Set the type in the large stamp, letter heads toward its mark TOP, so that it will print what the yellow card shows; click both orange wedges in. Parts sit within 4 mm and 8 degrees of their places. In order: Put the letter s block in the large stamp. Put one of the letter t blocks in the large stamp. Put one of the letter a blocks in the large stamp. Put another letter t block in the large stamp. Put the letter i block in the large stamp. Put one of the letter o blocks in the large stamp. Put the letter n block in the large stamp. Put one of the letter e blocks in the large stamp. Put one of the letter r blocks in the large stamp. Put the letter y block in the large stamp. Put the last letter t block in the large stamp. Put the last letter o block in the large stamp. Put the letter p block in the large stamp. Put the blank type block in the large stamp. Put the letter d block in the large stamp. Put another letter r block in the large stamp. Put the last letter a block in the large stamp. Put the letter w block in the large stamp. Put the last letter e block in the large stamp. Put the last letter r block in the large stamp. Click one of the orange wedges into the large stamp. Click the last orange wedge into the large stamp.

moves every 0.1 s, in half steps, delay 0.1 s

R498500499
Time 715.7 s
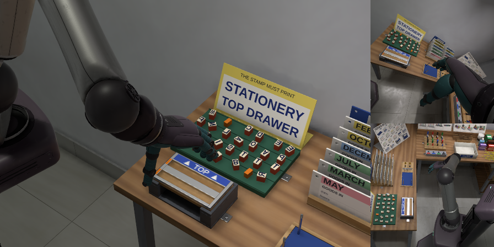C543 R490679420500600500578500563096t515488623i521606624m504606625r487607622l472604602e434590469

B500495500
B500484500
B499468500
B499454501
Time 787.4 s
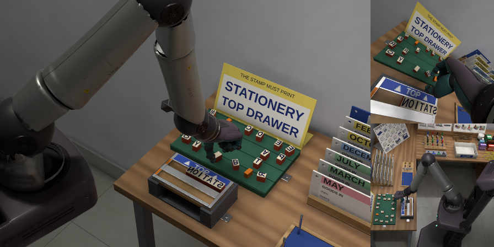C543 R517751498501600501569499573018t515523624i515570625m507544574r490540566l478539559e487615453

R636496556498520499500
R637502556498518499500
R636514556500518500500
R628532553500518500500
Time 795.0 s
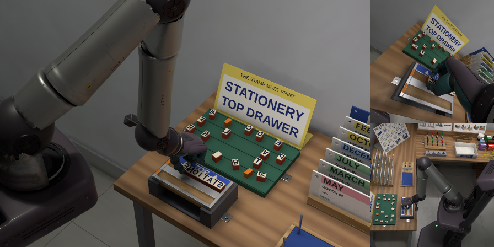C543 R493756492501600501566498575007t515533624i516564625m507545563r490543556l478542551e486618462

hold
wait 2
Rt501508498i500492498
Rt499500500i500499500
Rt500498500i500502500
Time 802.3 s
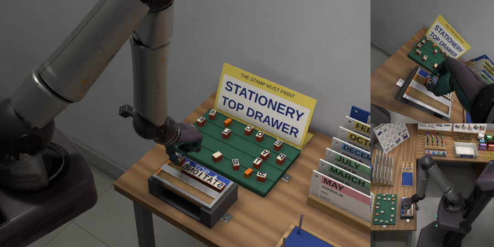C543 R490751495500600500560500580008t515530624i515562626m506545563r490543556l478541551e481612461

R501514498504502501500
R499520497
R499524496
R501524496
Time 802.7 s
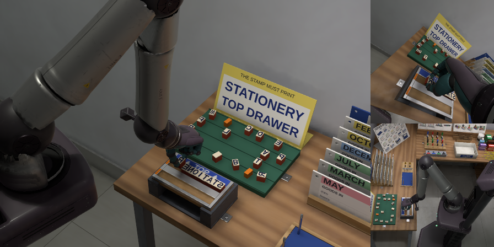C543 R490753495500600501561499579008t515530624i515562626m506545563r490543556l478541551e484615460

R503518497
R503512497
hold
hold
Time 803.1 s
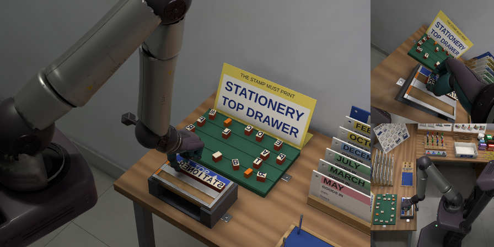C543 R490756494500600501561499579008t515530624i515562626m506545563r490543556l478541551e487618460

hold
R499500497t501513496i502487496
Rt501504499i501496499
Rt500499500i500501500
Rt500497500i500503500
Rt500495500i500505500
Rt500493500i500508500m500500502r500498504l500500503
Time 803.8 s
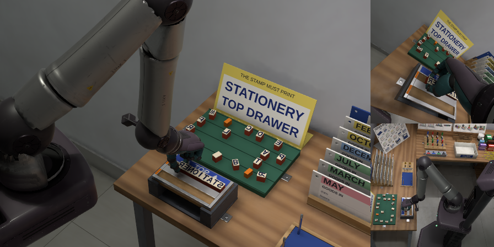C543 R491757494500600501561499579012t515528624i515564626m506545563r490543556l478541551e487619460

Rt500497500i500505500m500499507r500499503l500499503
Rm500498508r500498507l501498506
Rm500499507
R500490500m500500502r500500504l500500503
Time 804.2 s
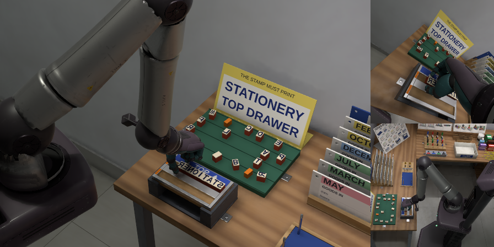C543 R491757494500600501561499579018t515523624i515570626m506543570r490541562l479540556e487619460

R499482497m500500502r500500502l500500502
R499474497m500500502r500500502
R500472500
R505474516l500500501
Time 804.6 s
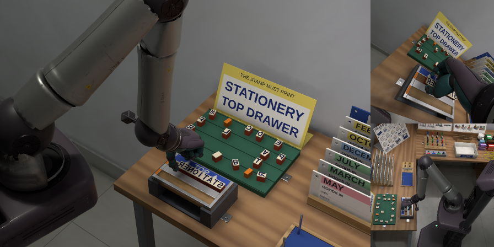C543 R490754494500600501561499579018t515524624i515570626m507543573r490541565l479540559e486616460

R513478538500498500500r500500501
R526488577500496500500
R538502613498494499500
R544532632498492499500
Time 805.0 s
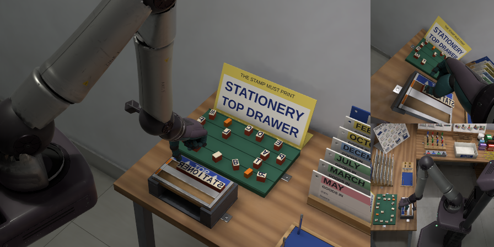C543 R493751499500600501560499580018t515524624i515570626m507543574r490540566l478539559e482613461

R541560628
R530560596499494497500
R517542558
R509522524501498498500
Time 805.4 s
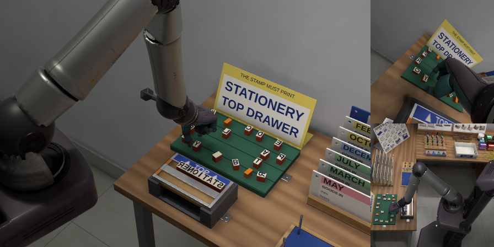C543 R500759521500600500557500582018t515524624i515570626m507543574r490540566l478539560e482621474

R502514507
R500512500
hold
R501504498
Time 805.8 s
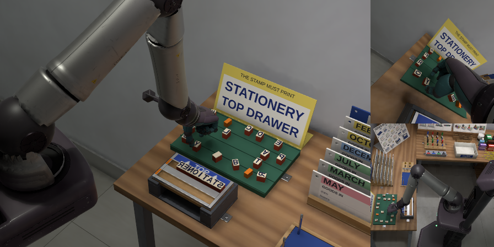C543 R500762523500600500556500583018t515524624i515570626m507543574r490540566l478539560e483625477

hold
hold
hold
R499506497
R499514497
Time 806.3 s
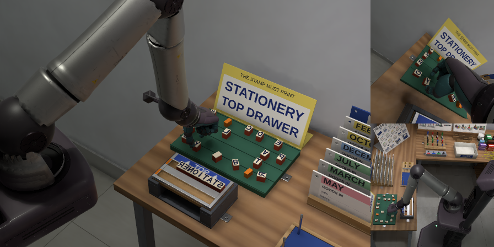C543 R501763523500600500556500583018t515524624i515570626m507543574r490540566l478539560e483626477

R499520497
R499520497
R499514497
hold
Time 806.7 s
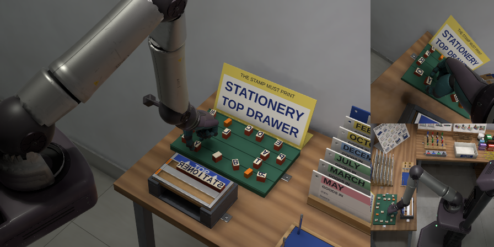C543 R501766523500600500556500583018t515524624i515570626m507543574r490540566l478539560e485628478

hold
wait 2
R501500498t500505500i500494500
hold
R501502498i500494500
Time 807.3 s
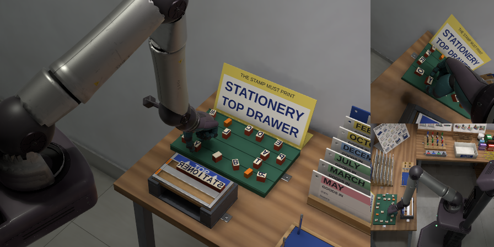C543 R500766523500600500556500583018t515524624i515570626m507543574r490540566l478539560e485629478

R498500499t499504500i500494500
R498492499t499504500i500493500
R499484497t500501500i500497499
R499468497t501507498i501492497m500501499r500500499l501500499
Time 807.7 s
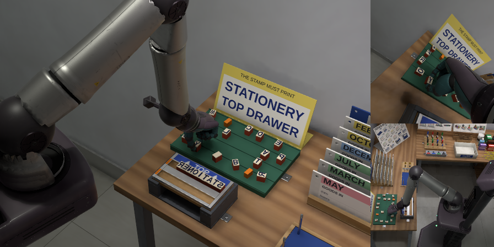C543 R501767523500600500556500583009t515529625i515563626m507543574r490540566l478539560e485629479

R499452496t502514496i502486495m500500497r500500497l501500497
R493440483t502518494i503483494
R480434462500502500500i503484494m500500497r500500497l500500497
R462436427500504500500t502518494i503483494m500500497r500500497l500500498
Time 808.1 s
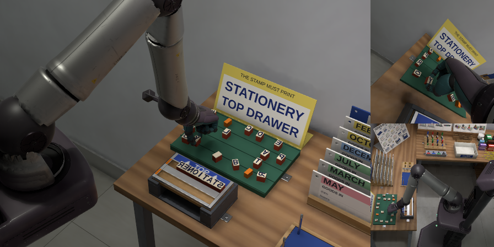C543 R500760523500600500556500583008t515529624i515561625m507543572r490540564l479540557e483623476

R447442395500506500500m500500497r500500497l500500498
R438458378499506502500t502517495m500500497r500500497l501501498
R439474382500506500500
R453490411m500500497r500501497l500501498
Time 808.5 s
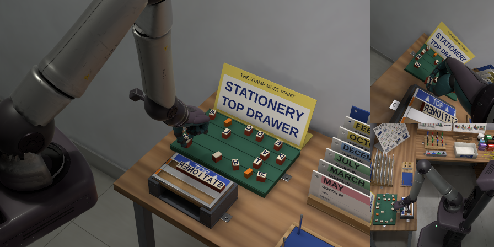C543 R494751511501600500558500581007t515530624i516561625m507544568r490540561l479540555e479613468

R471498447
R485504474m500500497l500500498
R493506489m500501498r499501498l500501498
R497506495499500502500
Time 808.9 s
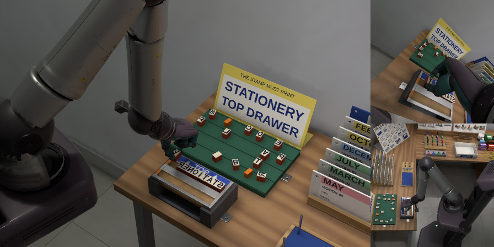C543 R487749497501600500560499580008t515530624i516561625m507544565r490541558l479541552e479611463

R499504497
hold
hold
hold
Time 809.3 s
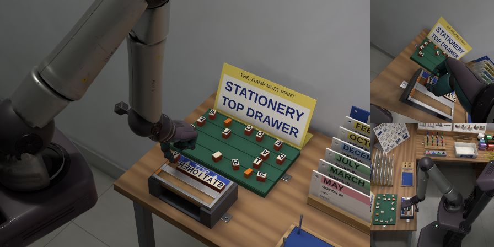C543 R487750497500600500560500580008t515530624i516561625m507545564r490542556l478542551e480612463

R501504498500502500500
R501510498501504498500
R503518499
R501522498500504500500m500500499r500501500
R501524496500502500500
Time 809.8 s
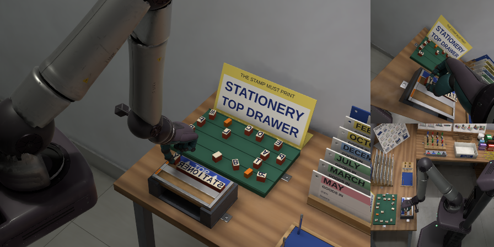C543 R487752497500600500561500579008t515530624i516561625m507545564r490542556l478542551e481613465

R501522496
R501518496
R503514497
hold
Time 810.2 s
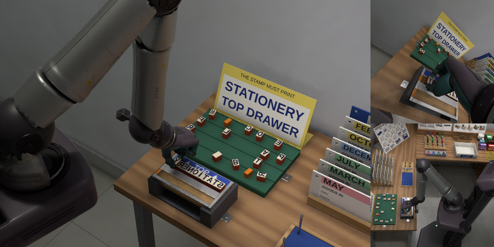C543 R487756497500600500562500579008t515530624i516561625m507545563r490543556l478542551e484617466

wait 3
Rt501509498i501491498
Rt499500500i500499500
Rt500498500i500502500
Rt500496500i500504500
Rt500496500i500504500
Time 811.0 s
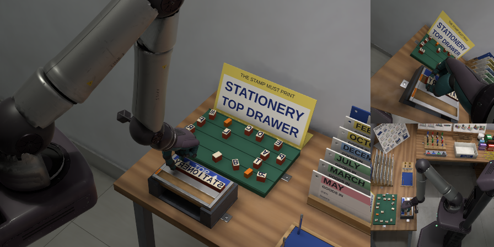C543 R488757497500600500562500579011t515528624i516563626m507545563r490543556l478542551e484618466

hold
Rt500499500i500503500m500499505r500499502l500498504
Rt500501500m500498507r500498506l500499503
Rt500501500m499499509r500500505l501498506
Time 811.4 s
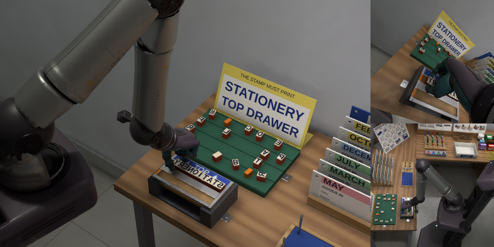C543 R488757497500600500562500579016t515525624i516567626m507544564r490542557l478541552e484619466

Rr500499503l500500503
R499494497m500501504r500500502l500500503
R499486497r500500502l500500502
R499476497r500500502
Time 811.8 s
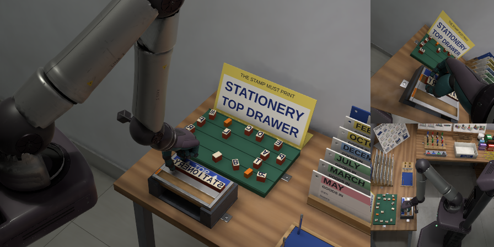C543 R488757496500600500562500579015t515525624i516569626m506543572r490541562l478540557e484618466

R499470497m500500501r500500502
R504470499500506500500r500500502l501500501
R516474501500514500500r500500502
R540482506500534500500r500499501
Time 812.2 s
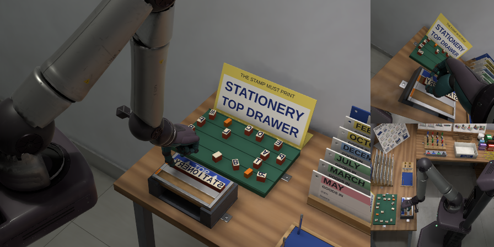C543 R488753496500600500562500578016t515525624i516569626m507543574r490541565l478540559e481614465

R570490512500558500500l500499501
R594496515500580500500
R612498519500594500500e451504581
R609498520501594498500e441510593
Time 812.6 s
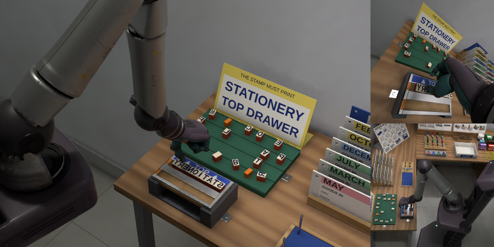C543 R497751498500600500581500559016t515525624i516569626m507543574r490540566l479539560e477612469

R593498517501582498500e439516592
R577498516499568497500e431522598
R568498511498558499500e421530603
R563498512499554497500e421540603
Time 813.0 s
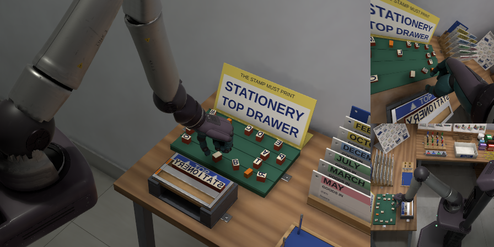C543 R514751501500600500599500514016t515525624i516569626m507543574r490540566l479539560e468614483

R558502514501548498500e445544579
R554508515501544496500e489538541
R551514512501542498500e535530501
R551516506500544500500e559528479
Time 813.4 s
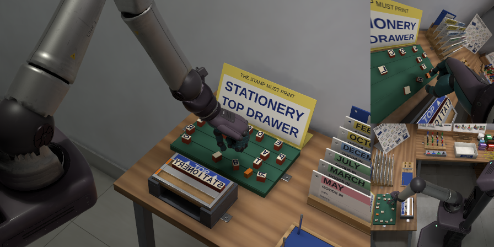C543 R524751503500600500599500485016t515525624i516569626m507543574r490540566l479539560e459620496

R553520506500546500500e569534474
R562534509502556501500e576556480
R568546511502560501500e578576487
R554544507501550503500
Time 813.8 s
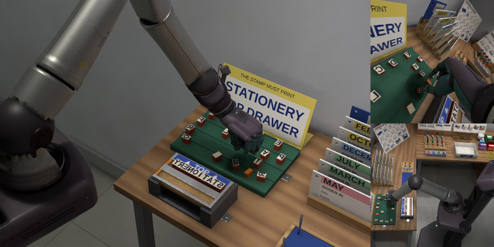C543 R532754505501600500593499464016t515525624i516569626m507543574r490540566l479539560e469626493

R535530503499532502500
R515518500
R504512499
R501510498
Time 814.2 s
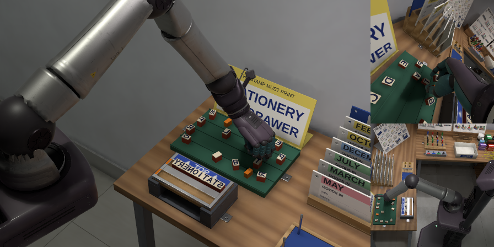C543 R541761506500600500580500440016t515525624i516569626m507543574r490540566l479539560e478635492

hold
R501504498
hold
hold
